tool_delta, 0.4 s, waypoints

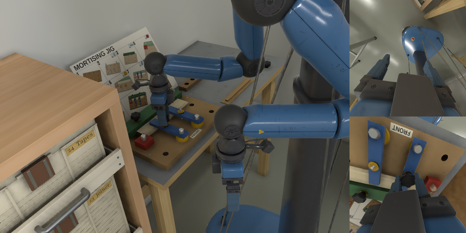R -115 710 981, 0 100 0, -17 0 -99, 36. L 74 671 588, 0 100 0, 6 0 100, 94. Base. Camera 1596, -6 58 81, 99 11 0

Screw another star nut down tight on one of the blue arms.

R500501502500499524491 L500500500 B500500500
